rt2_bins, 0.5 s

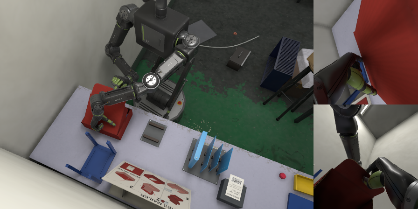R 465 -16 208, 100 3 1, -1 1 100, 0, tips 15 42 123, 17 53 124, 7 44 65, -10 41 57, -21 41 52. L 639 51 102, -5 58 -81, -59 64 50, 69, tips 16 9 124, 13 -105 123, 7 -43 74, -10 -40 66, -22 -39 60. Base. Camera 844 546 1280, -38 -26 -89, -58 81 1

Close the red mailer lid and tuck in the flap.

0 137 130 100 130 70 129 255 127 128 129 128 127 127 128 129 127 128 130 127 128 129 127 128 128 128 128 128 128 108 128 128 128 131 131 129 128 128 128 128 128 128 128 128 128 128 128 128
